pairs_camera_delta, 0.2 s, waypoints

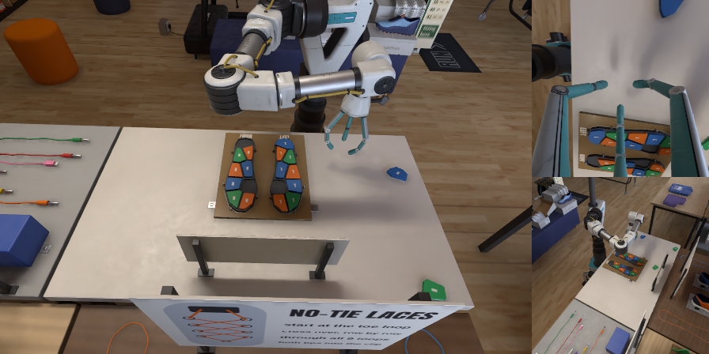R 246 -103 951, -4 62 78, -34 73 -60, 56, tips 0 -34 200, 30 17 200, -30 17 200. Base. Camera 733, 3 -63 -78

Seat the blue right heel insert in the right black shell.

position x=+66 y=+18 z=-12 rotation rx=-1.0 ry=+12.8 rz=+15.4 index index_x=+0 index_y=+0 index_z=+0 middle middle_x=+0 middle_y=+0 middle_z=+0 | base forward=+0 left=+0 turn_left=+0.0
